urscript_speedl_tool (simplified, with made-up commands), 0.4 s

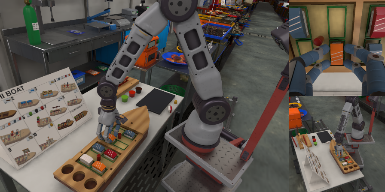R -100 612 635, 2 100 -1, -46 0 -89, 28, tips 18 -22 146, 18 22 146, -18 22 146, -18 -22 146. Base. Camera 1507, 5 52 85, 100 -10 0

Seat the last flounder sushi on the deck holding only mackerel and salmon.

speedl(in_tool([0.012, -0.008, -0.155, 0.00, 0.00, 0.04]), a=5)
rq_move(192)
set_thumb([0.000, -0.006, 0.000])
set_index([0.000, 0.005, 0.000])
set_middle([0.000, 0.005, 0.000])
set_ring([0.000, -0.005, 0.000])
set_base([0.000, 0.000, 0.000])
